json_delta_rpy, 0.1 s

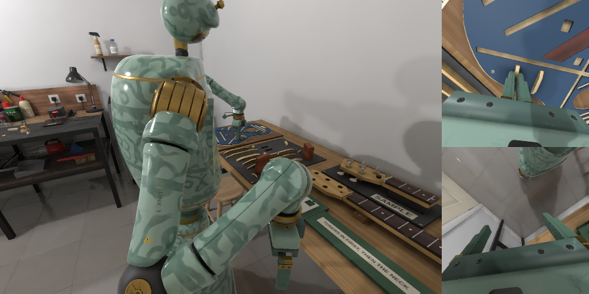R 242 -361 86, -1 1 -100, 18 98 1, 110. L 306 491 27, 0 0 -100, 48 88 0, 6. Base. Camera 101 -662 511, 7 90 -42, 99 -10 -4

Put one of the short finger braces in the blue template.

{"left": {"position": {"x": -0.2, "y": 0.2, "z": -0.8}, "rotation": {"roll": 0.4, "pitch": 0.0, "yaw": 0.0}, "grip": 0.00}}
